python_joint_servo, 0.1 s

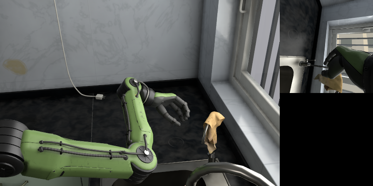R joints 16 61 95 -101 14, 401 -646 223, -51 -57 -64, 72 -69 3, 20, tips 15 29 125, 21 64 125, 4 65 125, -12 65 122. Torso joints 687. Camera -504 -424 883, 86 -8 -51, -11 -99 -3
arm.servo_j([0.279, 1.065, 1.661, -1.771, 0.238])
arm.gripper.move(0.020)
arm.move_thumb(0.015, 0.029, 0.125)
arm.move_index(0.021, 0.064, 0.125)
arm.move_middle(0.004, 0.065, 0.125)
arm.move_ring(-0.012, 0.065, 0.122)
torso.move(0.687)

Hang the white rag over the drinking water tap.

arm.servo_j([0.326, 1.034, 1.760, -1.791, 0.146])
arm.move_thumb(0.015, 0.029, 0.124)
